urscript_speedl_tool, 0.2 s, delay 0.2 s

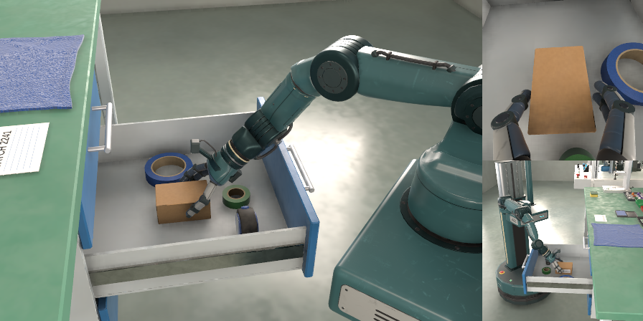R -108 713 845, -70 70 -10, -15 0 99, 88, tips 0 -52 122, 10 50 124, -10 50 124. Camera 751, 0 59 81, 100 0 0

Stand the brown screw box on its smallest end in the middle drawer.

speedl(in_tool([0.000, 0.000, 0.000, 0.00, 0.00, 0.00]), a=5)
rq_move(103)
set_thumb([0.000, 0.017, 0.000])
set_index([0.000, -0.028, 0.000])
set_middle([0.000, -0.028, 0.000])
